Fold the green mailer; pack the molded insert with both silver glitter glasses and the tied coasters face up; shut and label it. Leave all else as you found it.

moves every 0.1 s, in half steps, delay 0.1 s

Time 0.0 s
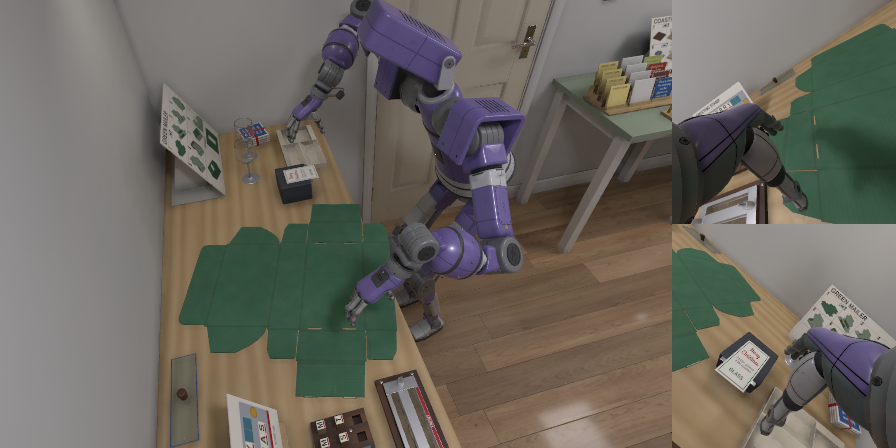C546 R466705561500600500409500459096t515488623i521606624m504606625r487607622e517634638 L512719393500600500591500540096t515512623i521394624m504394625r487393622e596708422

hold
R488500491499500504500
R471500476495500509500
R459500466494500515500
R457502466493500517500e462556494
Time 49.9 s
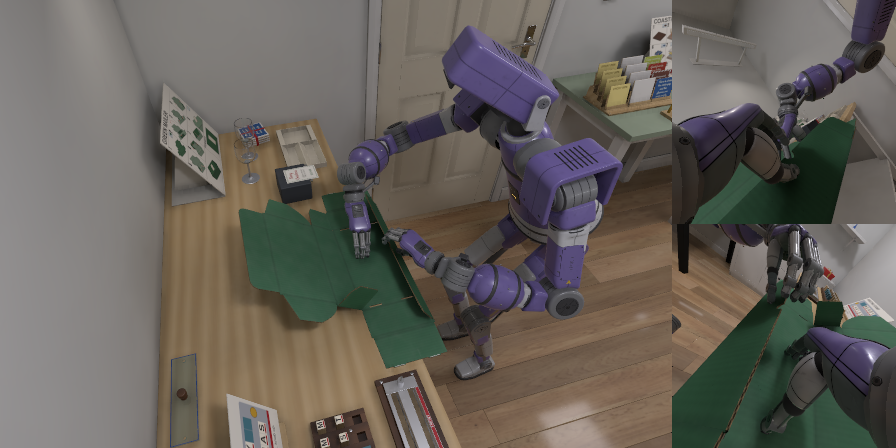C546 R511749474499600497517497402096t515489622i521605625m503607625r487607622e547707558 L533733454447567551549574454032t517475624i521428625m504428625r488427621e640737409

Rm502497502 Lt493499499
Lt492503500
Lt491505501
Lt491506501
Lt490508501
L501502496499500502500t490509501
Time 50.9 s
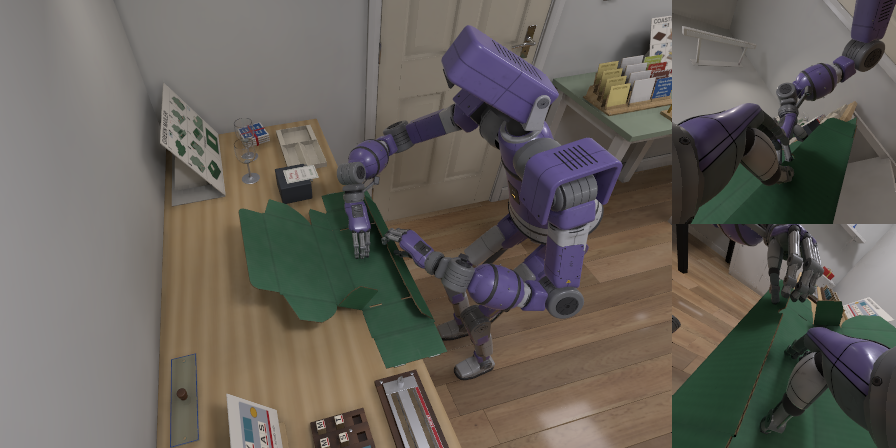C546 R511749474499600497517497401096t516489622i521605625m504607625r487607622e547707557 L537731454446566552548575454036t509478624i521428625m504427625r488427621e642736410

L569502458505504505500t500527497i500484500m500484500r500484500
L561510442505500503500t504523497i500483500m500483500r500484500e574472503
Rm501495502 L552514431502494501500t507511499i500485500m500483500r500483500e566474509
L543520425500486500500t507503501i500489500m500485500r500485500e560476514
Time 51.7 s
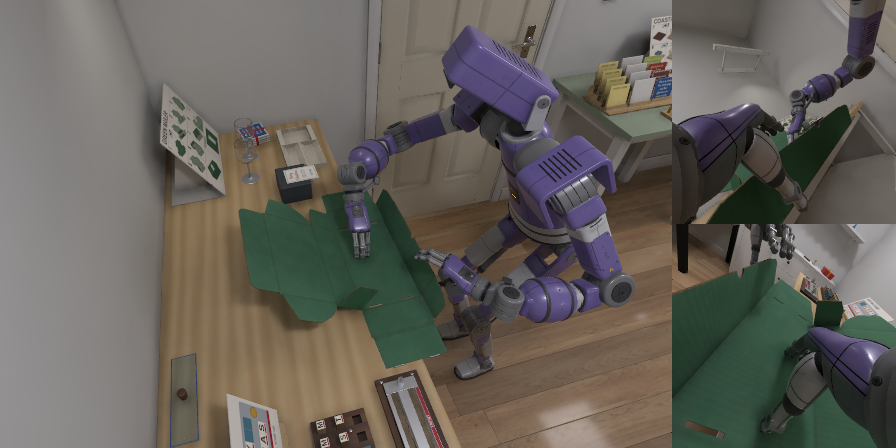C546 R511749473499600497517497401096t516488622i521605625m504607625r487607622e547707557 L559734431439563547550577461096t515513623i521396625m504394625r488393622e670726412

L497516425495480495500
L478508434
L457496451497504497500
L442488470497516495500
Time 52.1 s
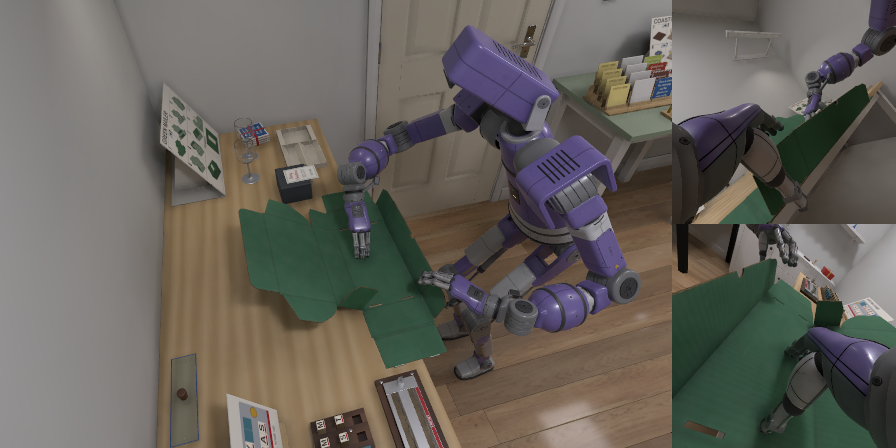C546 R511749473499600497517497401096t515488622i521605625m504607625r487607622e547707557 L559737415435567537558575466096t515512623i521395624m504394625r488393622e671725411

L430482492496526493500
Rm501495502 L429480510494530490500
L433480527492534492500
L437482541492536492500
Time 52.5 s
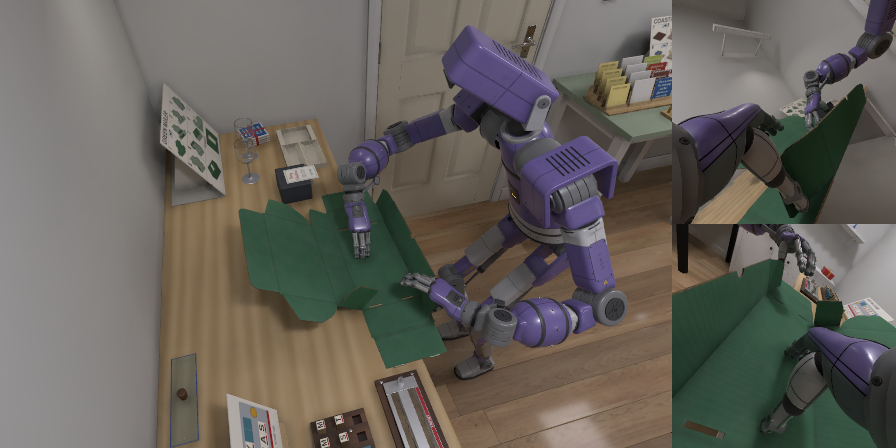C546 R511749473499600497517497401096t515488622i521605625m504607625r487607622e547707557 L546734413445571545554571455096t515514623i521395624m504394625r488393622e654725394

Rm501494503 L448484556491536494500
L460488566493536494500t500497501
Rt498504501 L476494572497536497500t501497501
L489500578499536498500
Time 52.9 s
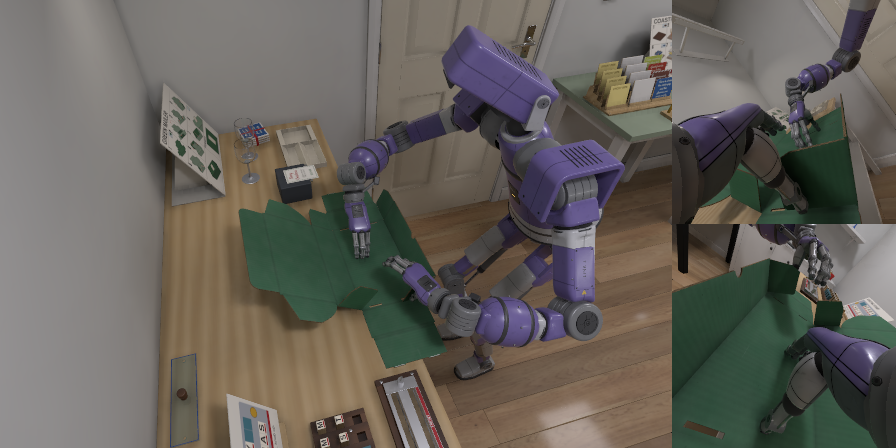C546 R511749473499600497517497401096t516488622i521605625m504607625r487607622e547707557 L536731424462576553543565437096t514514622i521395624m504394625r488393622e633724385

L505504576500534500500t501497501
L518508573500532500500t501497501
L532512567502524501500
Rm502495502 L534514552502516501500t501497501
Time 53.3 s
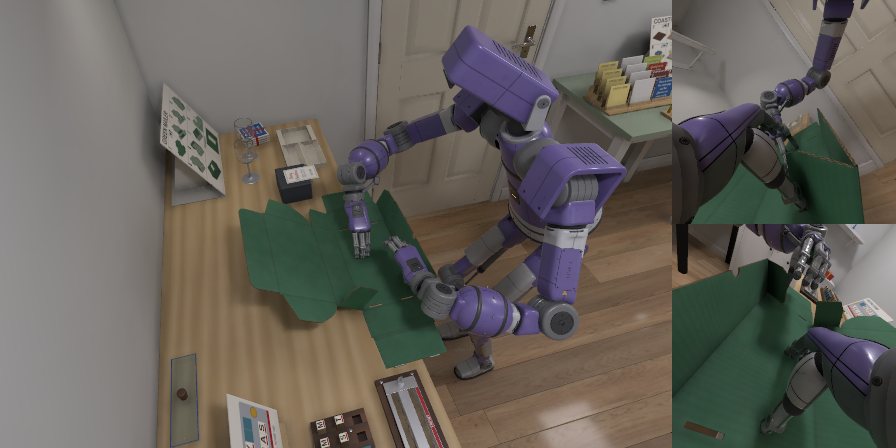C546 R511749473499600497517497401096t515488622i521605625m504606625r487607622e547707557 L538731441478577560526564428096t515513623i521395624m504394625r488393622e623725387

L523510531
Rt498505501
hold
hold
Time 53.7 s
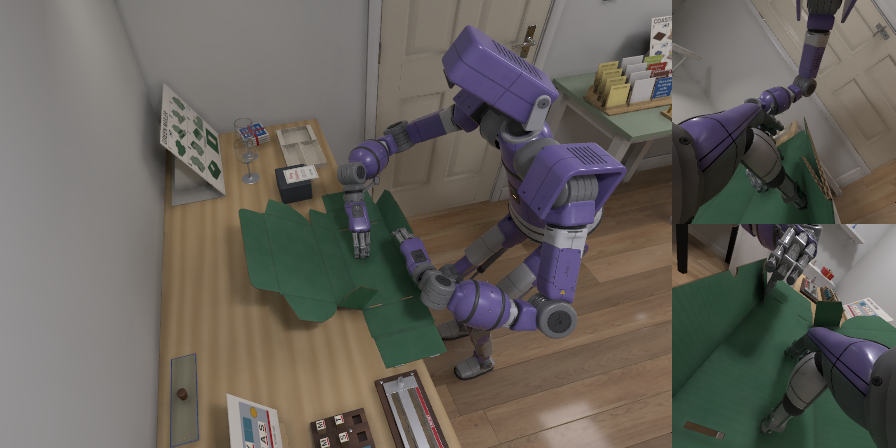C546 R511749473499600497517497401096t515488622i521605625m504607625r487607622e547707557 L543733448482577562521564426096t515511623i521395624m504394625r488393622e624727389

Lt501500500
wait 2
Rm501494502
Lt501500500
hold
L485496479501494498500t501501499
L462488448501484498500e493486481
L456484426501474498500
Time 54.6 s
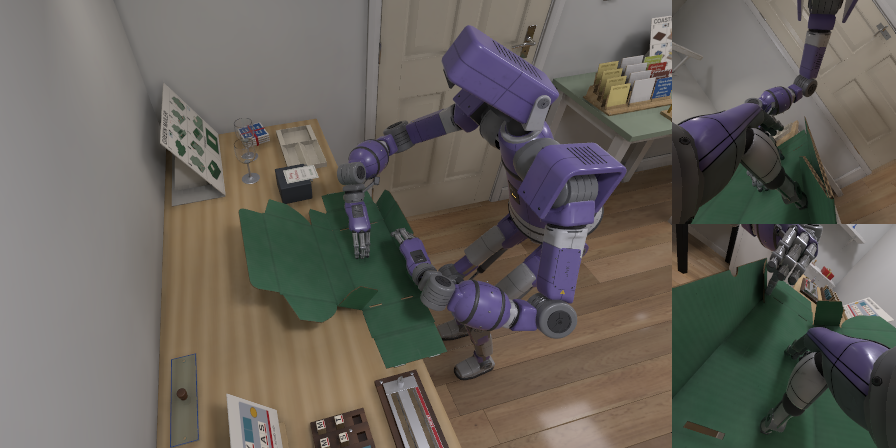C546 R511749473499600497517497401096t515488622i521605625m504607625r487607622e547707557 L542733447481576562522564427096t515511623i521395624m504394625r488393622e624727389

L465486420501468498500
L483486423500468500500t500501501
Rt497504500 L496482422498468499500t499501501
L501478436493476496500
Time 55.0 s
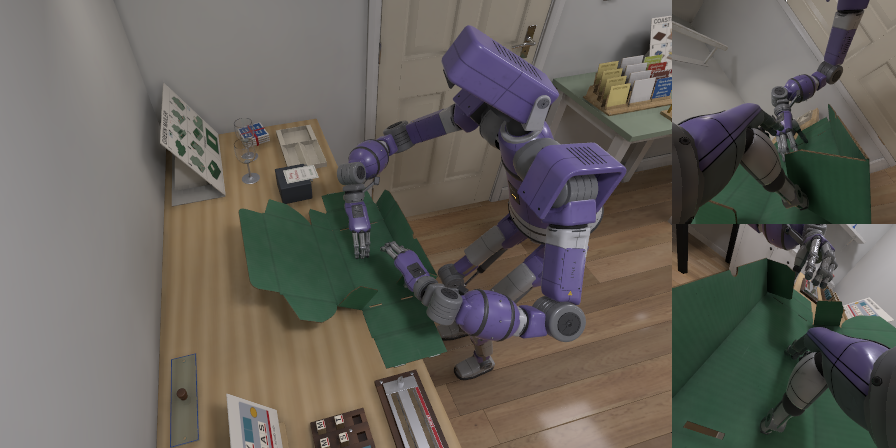C546 R511749473499600497517497401096t515488622i521605625m504607625r487607622e547707557 L535729431469576557537564433096t516512622i521395624m504394625r488393622e627723385

L497472456488488493500t499495501i500501500m500501500r500501500
L489470478480500489500t500498501i500503501r500505500
L480472497474508483500t500489503i499507502m500506500
L475476508472512480500t500498501i500503501m500504500
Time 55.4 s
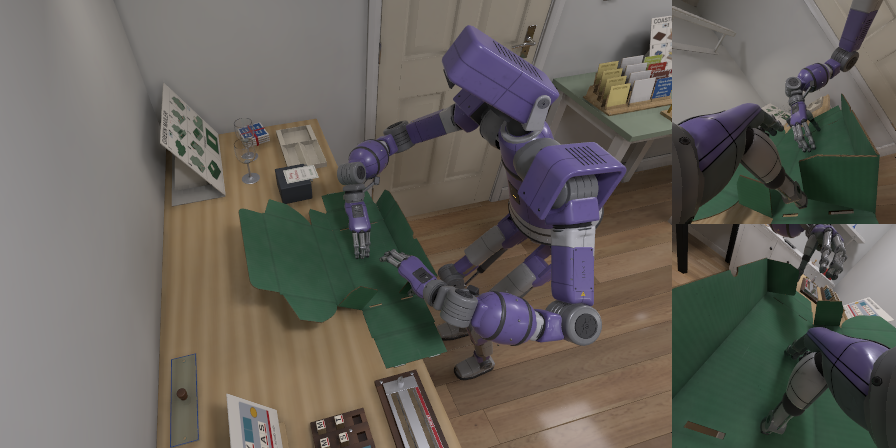C546 R511749473499600497517497401096t515488622i521605625m504607625r487607622e547707557 L535724421468583546547556432096t515510624i521396625m504394625r488395622e629717378

L475478510470512482500m500503500
L473488517470512482500
Rm502493503 L469498529470512482500
L466508543469514483500
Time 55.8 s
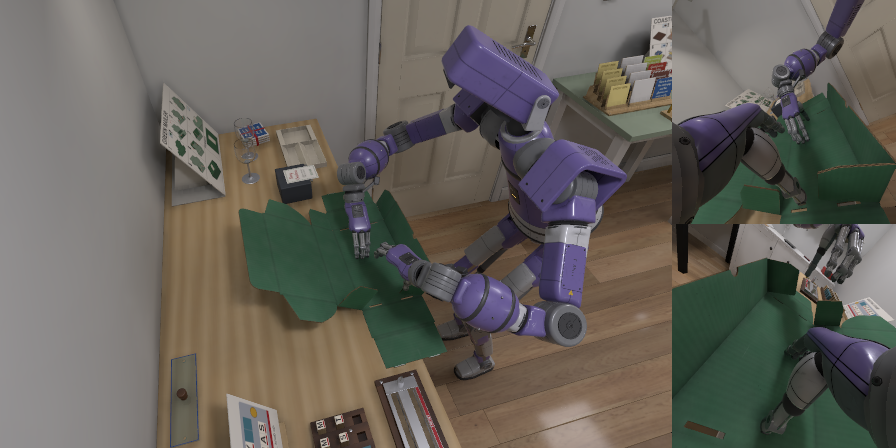C546 R511749473499600497517497401096t515488622i521605625m504607625r487607622e547707557 L530720423483594529547533418093t515507625i521399626m504398625r488398622e613709373

L463518552469514485500
L465534553473512486500
L472548542478510490500
L482568530483506493500
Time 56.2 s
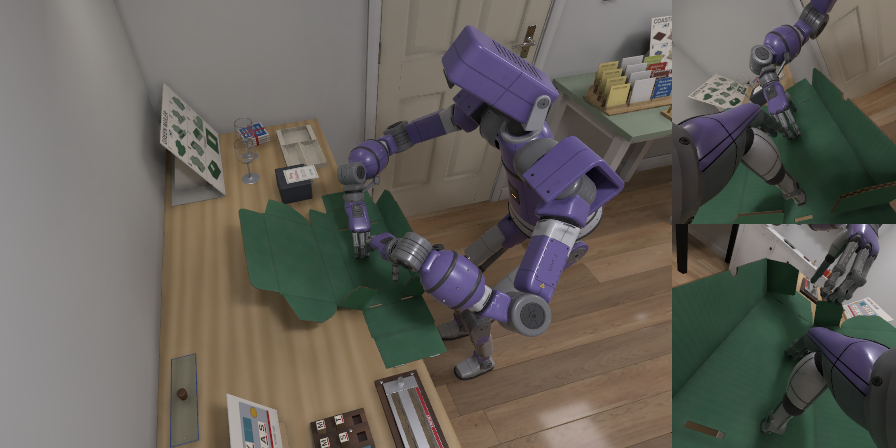C546 R511749474499600497517497401096t515488622i521605625m504607625r487607622e547707558 L525722431495599511541512410094t515507624i521399626m504399625r488398622e595706378

L490588516491504495500
Rm501492502 L495592505
L498580499
L498562499
